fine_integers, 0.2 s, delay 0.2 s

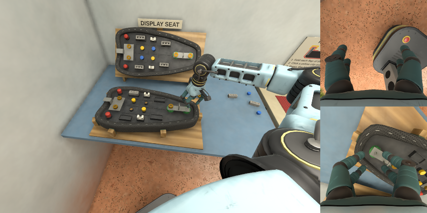R 437 -395 955, 7 0 -100, 6 100 0, 37, tips 19 -26 131, 19 26 131, -19 27 131, -19 -26 131. L 63 318 485, 0 0 -100, 48 -88 0, 112, tips 19 66 131, 19 -66 131, -19 -66 131, -19 66 131. Base. Head -29 50. Camera 119 -38 1453, 56 -31 -77, -48 -88 0
43665,-39470,95517,964,30674,-15,3654,1879,-2645,13150,1857,2629,13118,-1857,2653,13086,-1857,-2634,13088,6341,31788,48515,-30441,-7748,20,11170,1857,6610,13105,1857,-6606,13105,-1857,-6606,13105,-1857,6613,13102,0,0,0,-5007,8719

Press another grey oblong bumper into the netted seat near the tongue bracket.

33613,-48522,93342,2425,30884,-21,3621,1884,-2640,13153,1857,2607,13143,-1857,2677,13087,-1857,-2671,13094,6354,31799,48511,-30440,-7745,8,11170,1857,6610,13104,1857,-6606,13105,-1857,-6606,13105,-1857,6614,13101,13,-1,1,-5005,8719
